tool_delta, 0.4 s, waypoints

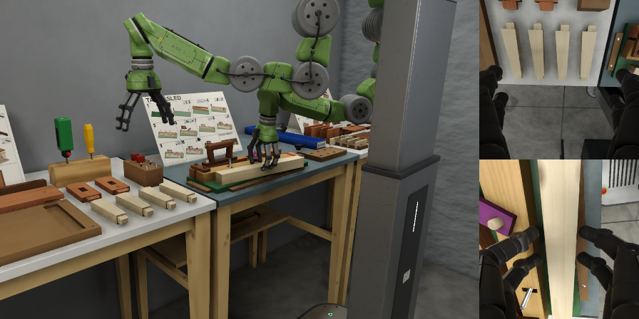R 84 375 1280, -9 99 11, 58 14 -80, 46, tips 19 -31 146, 18 31 147, -18 31 147, -18 -31 147. L -267 193 1058, 0 100 0, 73 0 69, 126, tips 18 74 147, 18 -74 147, -18 -74 147, -18 74 147. Base. Camera 436, 0 27 96, 100 -1 0

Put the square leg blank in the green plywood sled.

R491491499503501500501t500500500m500500500r500499500 L500500500 B500500500
